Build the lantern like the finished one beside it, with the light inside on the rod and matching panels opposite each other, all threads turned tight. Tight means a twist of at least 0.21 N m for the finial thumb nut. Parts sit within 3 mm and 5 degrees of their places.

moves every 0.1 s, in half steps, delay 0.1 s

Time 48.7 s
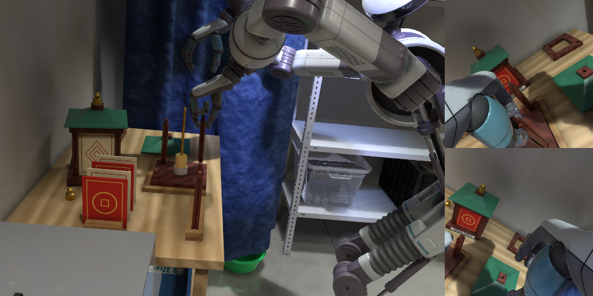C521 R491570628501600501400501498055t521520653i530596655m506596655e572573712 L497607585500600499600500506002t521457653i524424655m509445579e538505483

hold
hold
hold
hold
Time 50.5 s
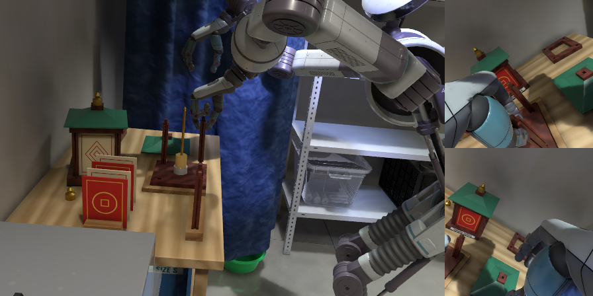C521 R491570628501600501400501498055t521520653i530596655m506596655e572573712 L497609585496600501600503505002t522457653i524424655m509444578e538506482

hold
hold
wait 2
L500496500t502493498
L500494500
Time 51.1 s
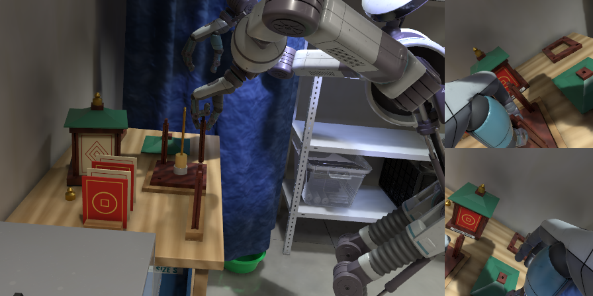C521 R491570628501600501400501498055t521520653i530596655m506596655e572573712 L497608585496600501600503505002t522457653i524424655m509444578e538506482

L500494500
hold
hold
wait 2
L502500500500504502500
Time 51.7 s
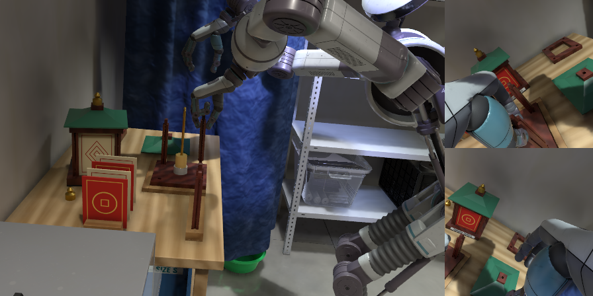C521 R491570628501600501400501498055t521520653i530596655m506596655e572573712 L497608585496600501600503505003t522457653i524424655m509444578e538506481

L502502500501508504500
L502504500501508504500
L500508500
L500512500
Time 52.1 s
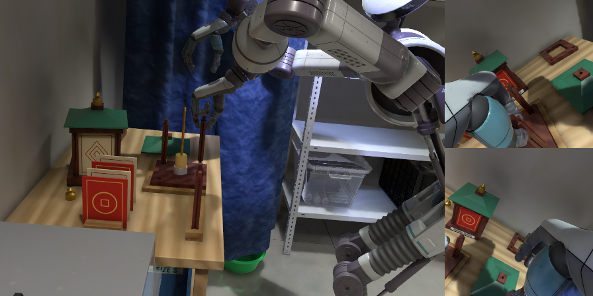C521 R491570628501600501400501498055t521520653i530596655m506596655e572573712 L497608585494600501600506501003t522457653i524424655m509444578e539506480

L500514500
L500512500
L500512500
L500512500
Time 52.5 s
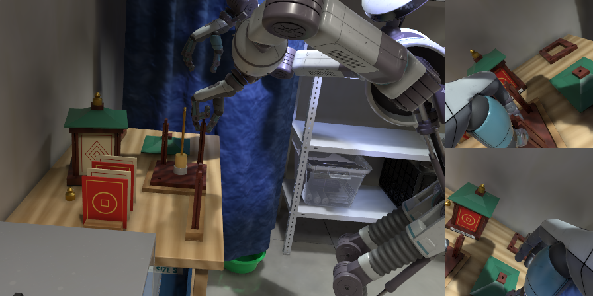C521 R491570628501600501400501498055t521520653i530596655m506596655e572573712 L497611585494600501600506501003t522457653i524424655m509444578e538508481

L500512500
L500512500
L500510500
L500506500t500492498i501509497
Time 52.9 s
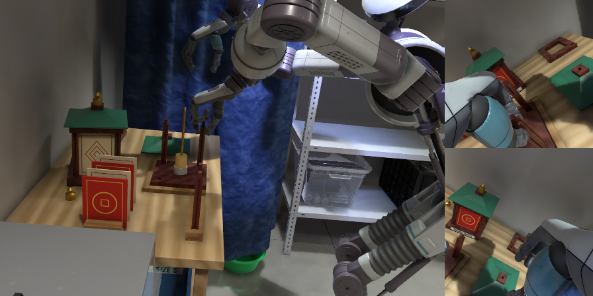C521 R491570628501600501400501498055t521520653i530596655m506596655e572573712 L497614585494600501600506501003t522457653i524424655m509444578e537509481

hold
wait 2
Lt501495499i501506499
Lt500499500i500502500
Lt500501500i500500499
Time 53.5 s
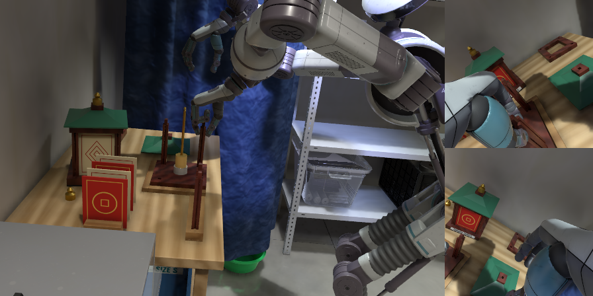C521 R491570628501600501400501498055t521520653i530596655m506596655e572573712 L497614585494600501600506501004t521459653i524424655m509444578e537509481

Li500500499
Li500499500
Lt500501500i500499500
Lt500504500i499497500
Lt500509500i499492500m500501505
Lt500507500i499494500
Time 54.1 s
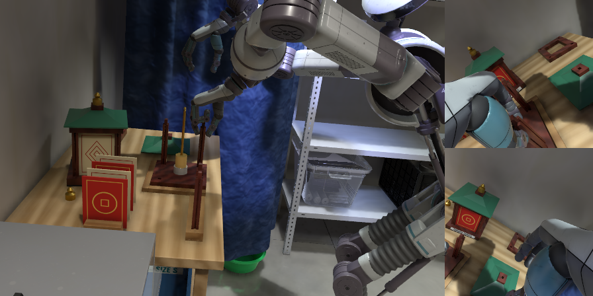C521 R491570628501600501400501498055t521520653i530596655m506596655e572573712 L497614585494600501600506501009t521462653i523421655m509444578e537509481

Lm500502509
Lm500501509
Lm500502505
Lm500500503
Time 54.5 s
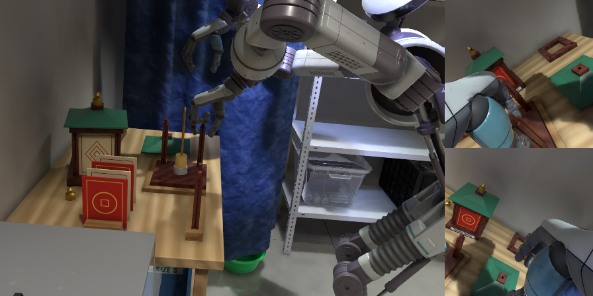C521 R491570628501600501400501498055t521520653i530596655m506596655e572573712 L497614585494600501600506501016t521468653i523416655m509447590e537509481

Lm500499502
L500494500
L500472500m499499502
L502444498
L504414489
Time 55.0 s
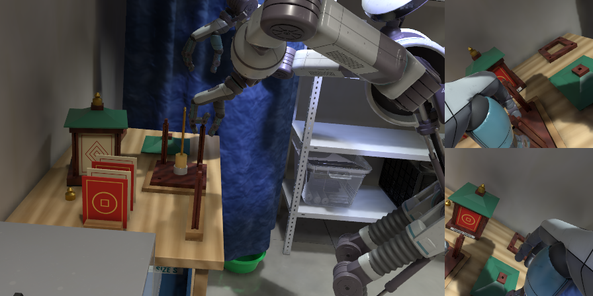C521 R491570628501600501400501498055t521520653i530596655m506596655e572573712 L497610585494600501600506501016t521468653i523416655m508446592e539506480

L509406472m500500501
L520420444498498498500e560488426
L528450418
L529480399499500496500
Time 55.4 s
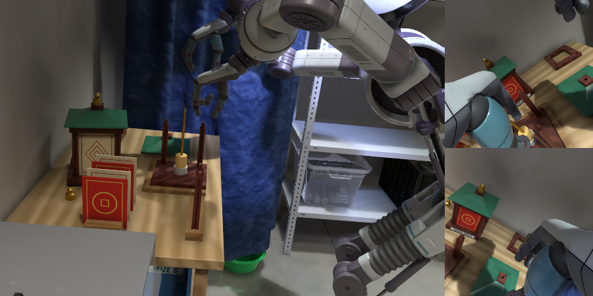C521 R491570628501600501400501498055t521520653i530596655m506596655e572573712 L501593575495600501600505501016t521468653i523416655m508446593e551504466

L523500390
L516510385499500496500
L506510387
L496510387
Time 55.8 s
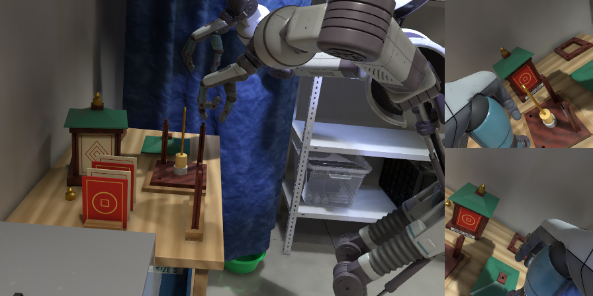C521 R491570628501600501400501498055t521520653i530596655m506596655e572573712 L505593552497600501600503501016t521468653i523416655m508446593e569520443

L488510388498498498500
L484510387497498496500
L484510387
L484510387e581642463
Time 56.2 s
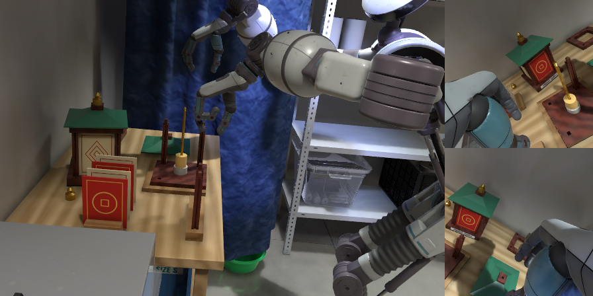C521 R491570628501600501400501498055t521520653i530596655m506596655e572573712 L503595532498600501600502502016t521468653i523416655m508446593e587548428

L484510389498500498500e577630476
L485512391
L487514405498500498500
L490520431
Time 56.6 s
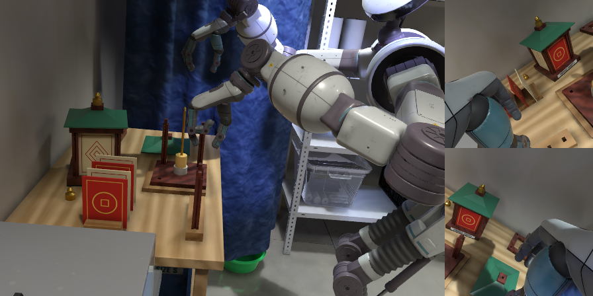C521 R491570628501600501400501498055t521520653i530596655m506596655e572573712 L499598507500600500600500501016t521468653i523416655m508446593e602573425

L495520458
L497512482
hold
hold
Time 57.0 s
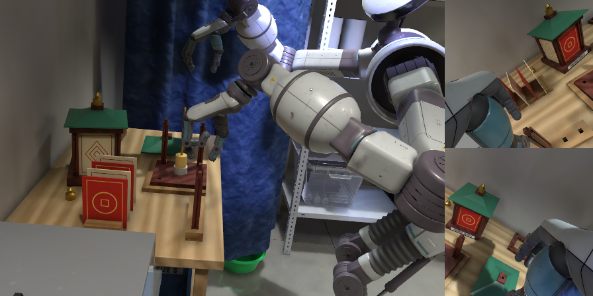C521 R491570628501600501400501498055t521520653i530596655m506596655e572573712 L499600502500600500600500501016t521468653i523416655m508446593e605578425

hold
hold
L500516500
L500534500
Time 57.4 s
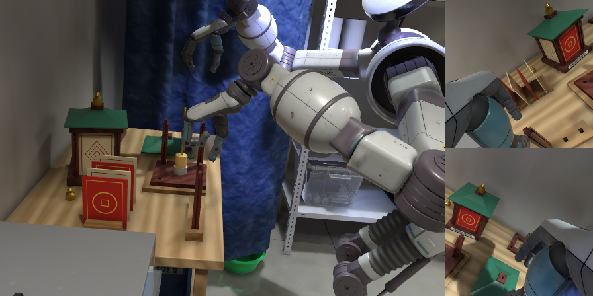C521 R491570628501600501400501498055t521520653i530596655m506596655e572573712 L499600502500600499600500501016t521468653i523416655m508446593e605578425

L500548500
L500550500
L500546500e512502498
L500534502e508500499
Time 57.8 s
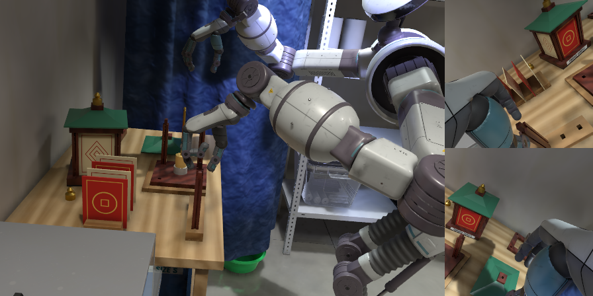C521 R491570628501600501400501498055t521520653i530596655m506596655e572573712 L499610502500600499600500502016t521468653i523416655m508446593e608580425

L500518500
hold
hold
Lt500498500i500501500
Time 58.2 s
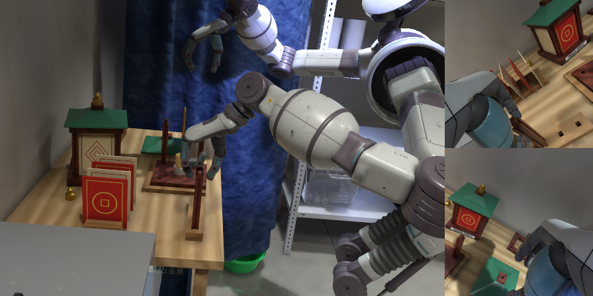C521 R491570628501600501400501498055t521520653i530596655m506596655e572573712 L499613502500600499600500502016t521468653i523416655m508446593e608581425

Lt500495500i500504500
hold
Lt500495500i500505500
Lt500496500i500505500
Lt500496500i500505500
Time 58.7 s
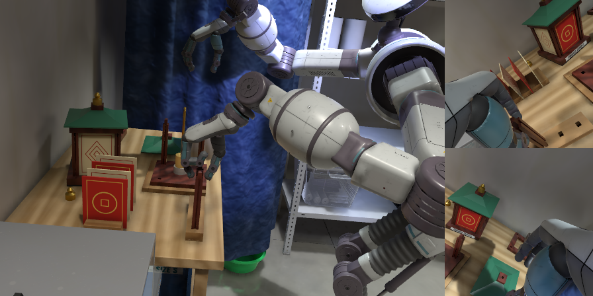C521 R491570628501600501400501498055t521520653i530596655m506596655e572573712 L499613502500600499600500502008t521462653i523420655m508446593e608581425

Lt500496500i501505500
Lt500496500i501505500
Lt500498499i500502499
Lt501495498i501505498m500500498
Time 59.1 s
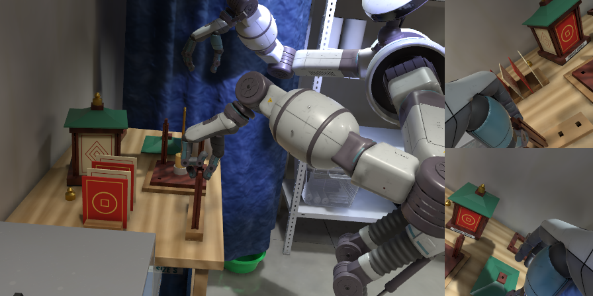C521 R491570628501600501400501498055t521520653i530596655m506596655e572573712 L499613502500600499600500502004t521459654i524424655m508446593e608581425

Lt501491497i501508497m500501496
hold
Li501508498m500500496
Lm500500496
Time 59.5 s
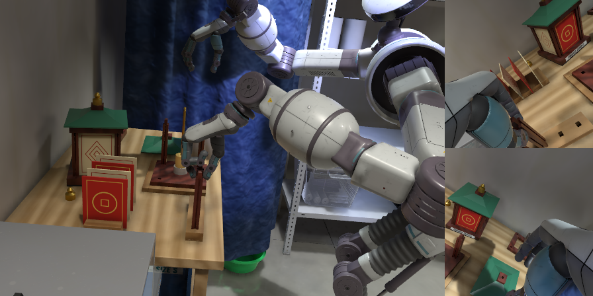C521 R491570628501600501400501498055t521520653i530596655m506596655e572573712 L499613502500600499600500502002t521458653i524425654m508447589e608581425

Lm500500496
Lm500500496
hold
Lm500500496
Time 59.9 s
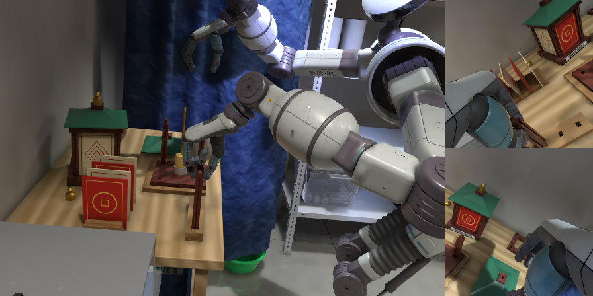C521 R491570628501600501400501498055t521520653i530596655m506596655e572573712 L499613502500600499600500502002t521459653i524425655m508446584e608581425

L500496500
L500482502m500499497
L497466505
L486460523
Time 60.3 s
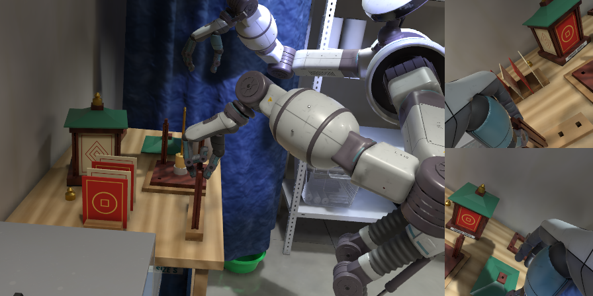C521 R491570628501600501400501498055t521520653i530596655m506596655e572573712 L499611502500600500600500502003t521459653i524425655m509446580e607580425

L475466543t502492498m500499498
L465478563500498500500
L456486573
L455490575
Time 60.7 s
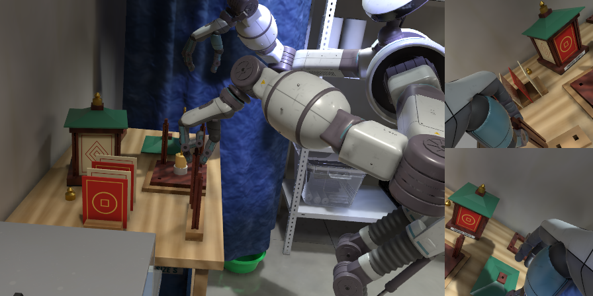C521 R491570628501600501400501498055t521520653i530596655m506596655e572573712 L493605511500600499600500502003t522459653i524425655m509444578e593560426

L457492577500498502500
L455492579e413362550
L452492584502498502500
L447492589502498502500
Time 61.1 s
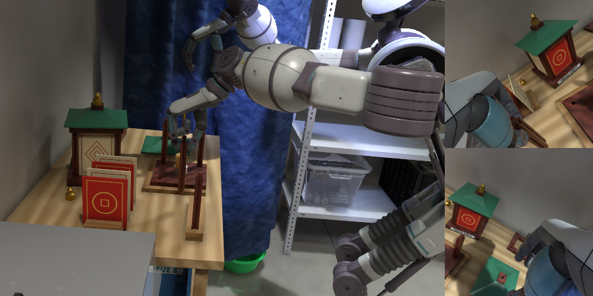C521 R491570628501600501400501498055t521520653i530596655m506596655e572573712 L484603527499600499600501503003t522459653i524425655m509444578e575530436

L446492593
L448496593500498502500
L451504588
L459514574
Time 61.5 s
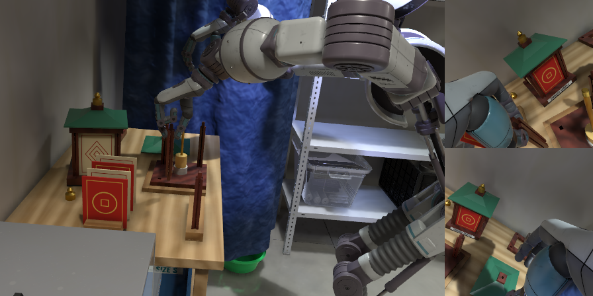C521 R491570628501600501400501498055t521520653i530596655m506596655e572573712 L473602546499600499600501505003t522459653i524425655m509444578e556512455

L472524548
L486526523
L495516505503498504500
hold
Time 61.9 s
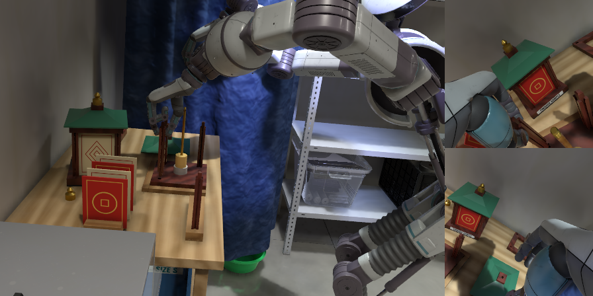C521 R491570628501600501400501498055t521520653i530596655m506596655e572573712 L468607555499600499600501505003t522459653i524425655m509444578e550510463

hold
hold
hold
hold
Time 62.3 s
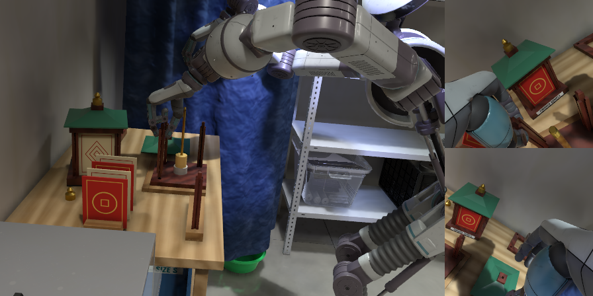C521 R491570628501600501400501498055t521520653i530596655m506596655e572573712 L468607555498600500600502506003t522459653i524425655m509444578e550511463

hold
hold
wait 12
L500500500500502498500
L500504502
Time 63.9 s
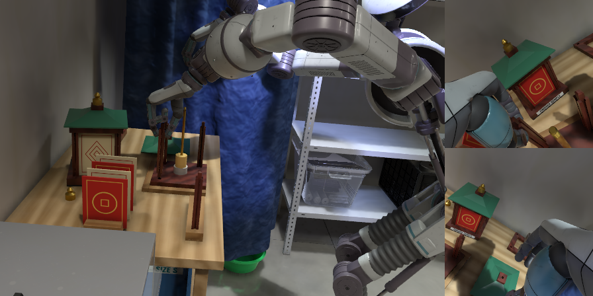C521 R491570628501600501400501498055t521520653i530596655m506596655e572573712 L468607555498600500600502505003t522459653i524425655m509444578e550511463

L500508500
L500512500
L500512500
L500512500
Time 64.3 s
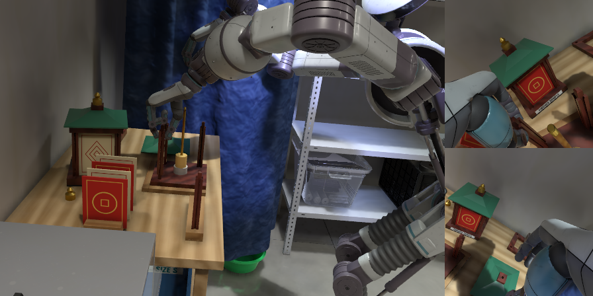C521 R491570628501600501400501498055t521520653i530596655m506596655e572573712 L468609555498600500600502505003t522459653i524425655m509444578e549511463

L500512500
L500514500
L500514500
L500512500
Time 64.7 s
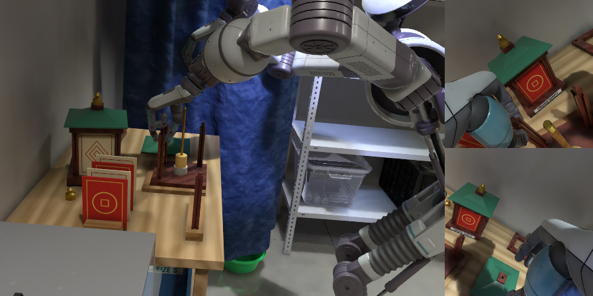C521 R491570628501600501400501498055t521520653i530596655m506596655e572573712 L468612555499600500600501505003t522459653i524425655m509444578e548512464

L500508500
hold
hold
hold
Lt501495499i501504499
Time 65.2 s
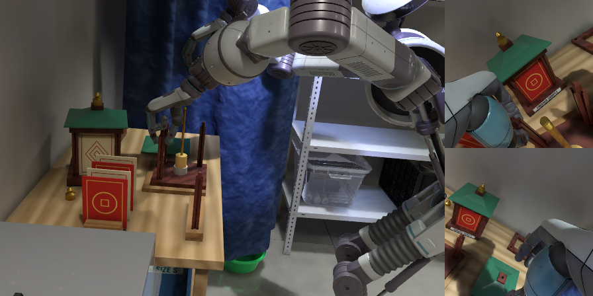C521 R491570628501600501400501498055t521520653i530596655m506596655e572573712 L468613555498600500600502505004t521459653i524424655m509444578e548512464

Lt500499500i500501500
Lt500501500i500499500
L500502500
Lt500501500i500499500
Lt500501500
Lt500505500i499495500
Lt500507500i499493500m500501506
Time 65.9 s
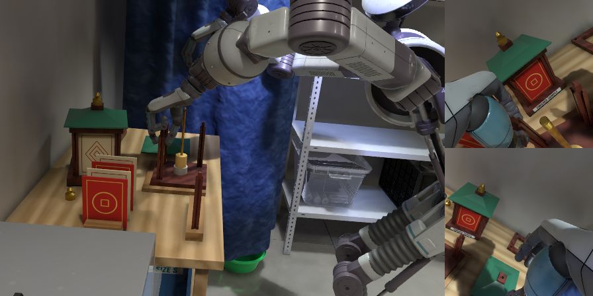C521 R491570628501600501400501498055t521520653i530596655m506596655e572573712 L468613555498600500600502505008t521462653i524422655m509444578e548513464

Lm500501505
Lm500501509
Lm500500506
Lm500500504
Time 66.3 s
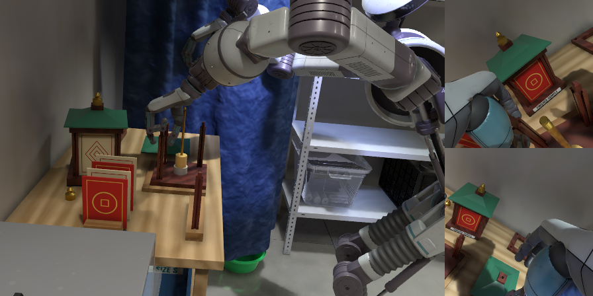C521 R491570628501600501400501498055t521520653i530596655m506596655e572573712 L468613555498600500600502505016t521467653i523416655m509446587e548513464

Lm500500503
Lm500500503
L501494492
L502482475m500500503
L503472449e538516453
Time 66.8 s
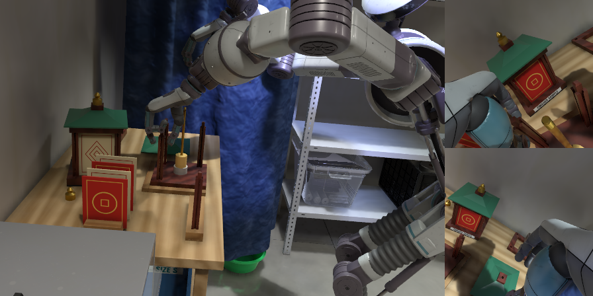C521 R491570628501600501400501498055t521520653i530596655m506596655e572573712 L468612553498600500600502505016t521467653i523416655m509446591e550513462

L506472418
L512476398
L524480394500502498500
L534482396
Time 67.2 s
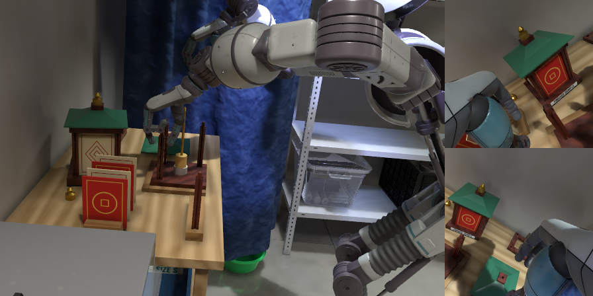C521 R491570627501600501400501498055t521520653i530596655m506596655e572573712 L470606534499600500600501505016t521467653i523416655m509446593e564521445

L545482400
L552482407
L554484417498502498500
L555484421
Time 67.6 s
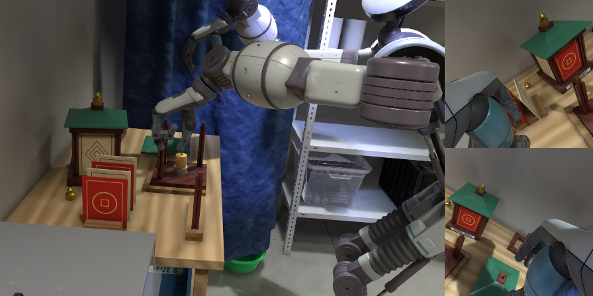C521 R491570628501600501400501498055t521520653i530596655m506596655e572573712 L480603515499600500600501503016t521467653i523416655m509446593e585544429

L557484421e588654468
L558484416500502498500
L560486414
L557490421
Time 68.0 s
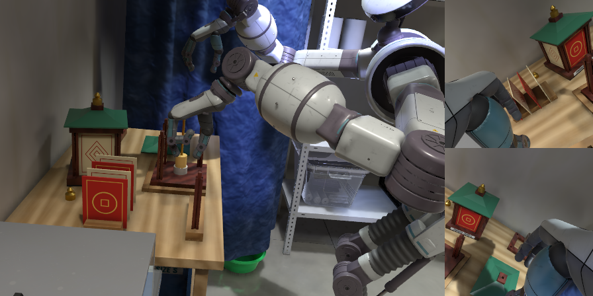C521 R491570628501600501400501498055t521520653i530596655m506596655e572573712 L492599499499600500600501502016t521467653i523416655m509446593e603576425

L544500437497500496500
L527508459
L511506480
L503502493
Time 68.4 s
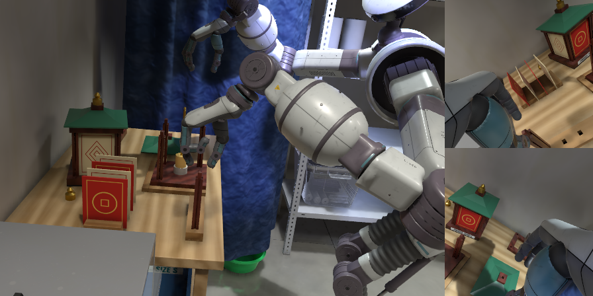C521 R491570628501600501400501498055t521520653i530596655m506596655e572573712 L499600490500600500600500502016t521467653i523416655m509446593e612588426

hold
hold
hold
hold
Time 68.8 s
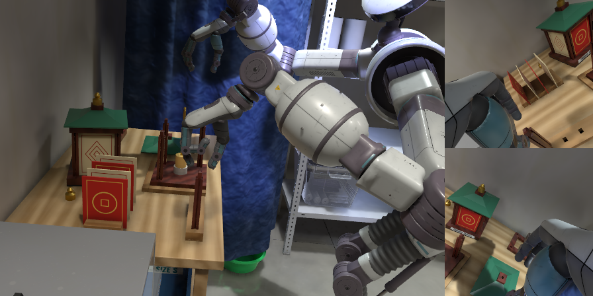C521 R491570628501600501400501498055t521520653i530596655m506596655e572573712 L499600490500600499600500502016t521467653i523416655m509446593e611587426

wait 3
L500518500
L500536500
L500550500
L500548500
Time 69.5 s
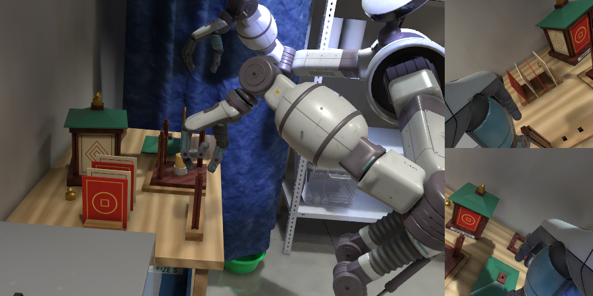C521 R491570628501600501400501498055t521520653i530596655m506596655e572573712 L499605490501600499600499502016t521467653i523416655m509446593e613590427

L500544500e518512501
L500534500e514506499
L500518500
hold
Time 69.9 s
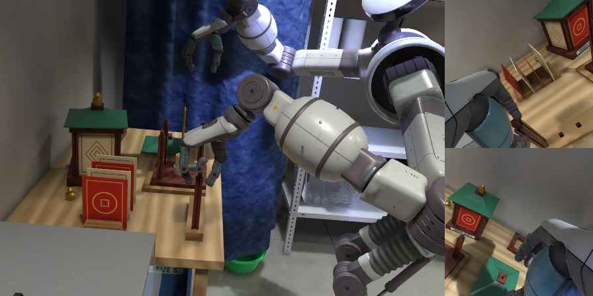C521 R491570628501600501400501498055t521520653i530596655m506596655e572573712 L499613490501600499600499502016t521467653i523416655m509446593e616591427

hold
Lt500497500i500504500
L500500500t500495500i500506500
Li500506500
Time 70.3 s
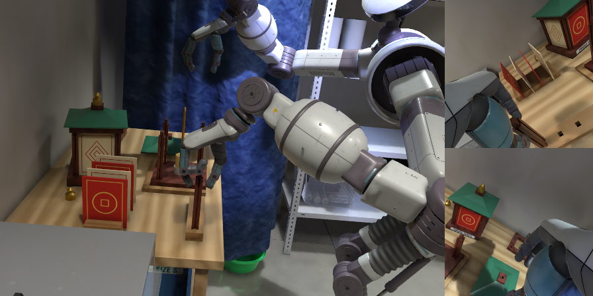C521 R491570628501600501400501498055t521520653i530596655m506596655e572573712 L499613490500600499600500502010t521464653i523420655m509446593e616591427

Lt500496500i501506500
Lt500496500i501506500
Lt500496500i501506500
Lt500499500i500501500
